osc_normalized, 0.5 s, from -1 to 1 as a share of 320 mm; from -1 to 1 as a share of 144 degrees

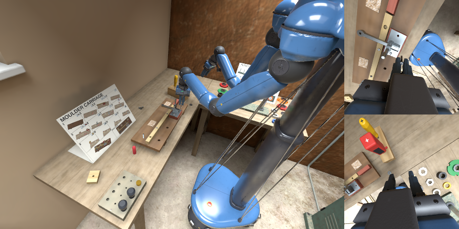R 445 -439 261, 34 -15 -93, -40 -91 0, 38. L 500 -92 171, 0 0 -100, -97 -26 0, 9. Base. Camera 233 811 814, 27 -73 -63, -91 -40 8

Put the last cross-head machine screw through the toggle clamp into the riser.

[0.000, 0.000, 0.000, 0.000, 0.000, 0.000, 0.19, 0.110, -0.131, -0.113, 0.002, -0.001, -0.090, 1.00, 0.000, 0.000, 0.000]
